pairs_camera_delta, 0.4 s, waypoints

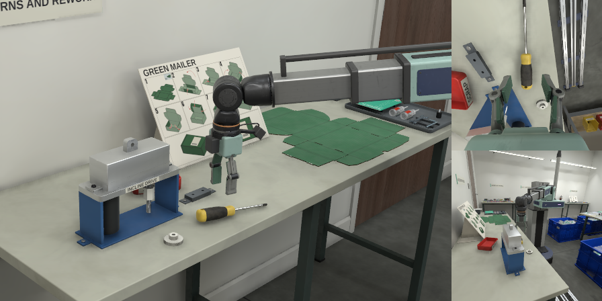R -5 80 1692, -4 93 37, 53 34 -78, 56. Camera 1581, 5 -93 -38

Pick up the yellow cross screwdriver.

position x=-10 y=+19 z=+2 rotation rx=+0.1 ry=+0.0 rz=+0.0 grip=+1
